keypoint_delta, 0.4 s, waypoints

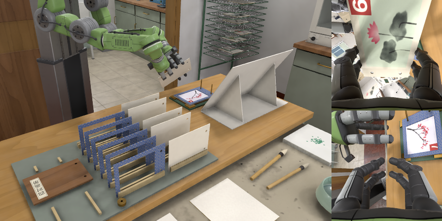R 3 501 1268, 21 72 66, 53 48 -70, 8, tips 18 -11 147, 18 13 146, -18 12 146, -18 -11 146. L 83 517 1341, 52 51 -68, 17 72 67, 119, tips 18 68 147, 18 -67 148, -18 -67 147, -18 67 147. Base. Camera 651, 1 49 87, 100 -2 0

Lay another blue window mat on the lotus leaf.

R450472405481532470488529457t500497500i500503500m500502500r500497500 L534485452437532562522593547t500482503i500528504m500529504r500471504 B500500500
